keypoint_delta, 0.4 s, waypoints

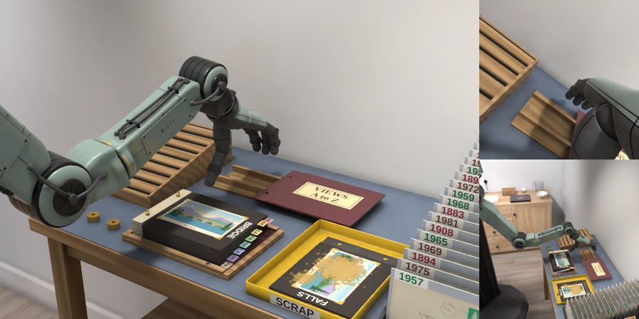R -17 598 1302, 0 100 3, 57 -3 82, 115, tips 19 -34 135, 27 146 135, 5 146 136, -16 147 132. Base. Camera 666, -1 41 91, 100 2 0

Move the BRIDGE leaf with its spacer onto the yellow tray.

R442501398502499497502501497t500499499i500499500m500500500r500500500 B500500500
